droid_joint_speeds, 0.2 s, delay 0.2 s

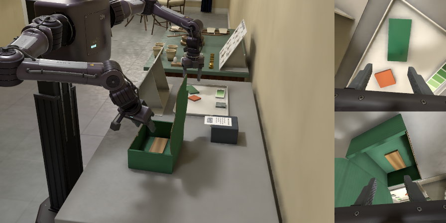R joints 77 76 -87 114 -55 18 52, 437 -198 950, 9 58 -81, -98 18 2, 54. L joints 108 88 -126 92 -71 0 44, 376 525 869, 0 -1 -100, 77 64 0, 70. Torso joints 745. Base. Camera 911 -1202 1546, -33 84 -44, 93 37 2

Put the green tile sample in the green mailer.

[0.00, 0.01, 0.00, 0.01, 0.00, 0.00, 0.00, 0.51, -0.16, -0.08, -0.08, -0.14, 0.23, 0.09, -0.04, 0.36, 0.000, 0.000, 0.000, 0.00]
